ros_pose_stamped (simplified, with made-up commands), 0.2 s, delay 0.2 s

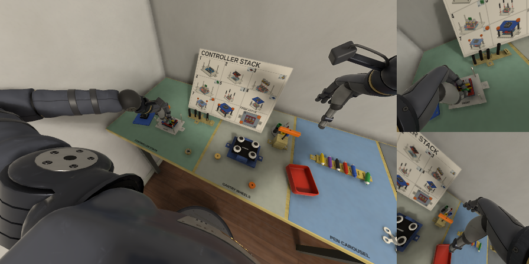R 524 -158 1093, 0 0 -100, 100 0 0, 96, tips 15 -12 123, 21 106 124, 4 106 125, -13 107 122, -28 104 102. L 432 358 878, 1 -26 -97, -98 -21 4, 0, tips 13 -40 124, 16 -56 125, 7 -45 64, -10 -42 57, -22 -41 52. Head 27 53. Camera 116 33 1361, 53 27 -80, 45 -89 0
right_pose: {position: {x: 0.5237, y: -0.1580, z: 1.0930}, orientation: {x: -0.707, y: -0.707, z: 0.000, w: 0.000}}
right_gripper: {position: 0.0960}
right_thumb: {thumb_x: 0.0149, thumb_y: -0.0120, thumb_z: 0.1231}
right_index: {index_x: 0.0211, index_y: 0.1056, index_z: 0.1242}
right_middle: {middle_x: 0.0040, middle_y: 0.1063, middle_z: 0.1253}
right_ring: {ring_x: -0.0125, ring_y: 0.1067, ring_z: 0.1216}
right_little: {little_x: -0.0281, little_y: 0.1043, little_z: 0.1022}
left_pose: {position: {x: 0.4322, y: 0.3576, z: 0.8776}, orientation: {x: 0.772, y: -0.622, z: 0.086, w: 0.097}}
left_gripper: {position: 0.0000}
left_thumb: {thumb_x: 0.0130, thumb_y: -0.0404, thumb_z: 0.1239}
left_index: {index_x: 0.0161, index_y: -0.0558, index_z: 0.1255}
left_middle: {middle_x: 0.0065, middle_y: -0.0450, middle_z: 0.0642}
left_ring: {ring_x: -0.0100, ring_y: -0.0418, ring_z: 0.0573}
left_little: {little_x: -0.0218, little_y: -0.0410, little_z: 0.0520}
head: {pan: 0.471, tilt: 0.931}

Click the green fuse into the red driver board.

right_pose: {position: {x: 0.5238, y: -0.1578, z: 1.0929}, orientation: {x: -0.707, y: -0.707, z: 0.000, w: 0.000}}
left_pose: {position: {x: 0.4329, y: 0.3547, z: 0.8756}, orientation: {x: 0.776, y: -0.625, z: 0.053, w: 0.057}}
left_thumb: {thumb_x: 0.0143, thumb_y: -0.0473, thumb_z: 0.1218}
left_index: {index_x: 0.0172, index_y: -0.0487, index_z: 0.1231}
left_middle: {middle_x: 0.0065, middle_y: -0.0445, middle_z: 0.0643}
left_ring: {ring_x: -0.0105, ring_y: -0.0413, ring_z: 0.0576}
left_little: {little_x: -0.0214, little_y: -0.0410, little_z: 0.0519}
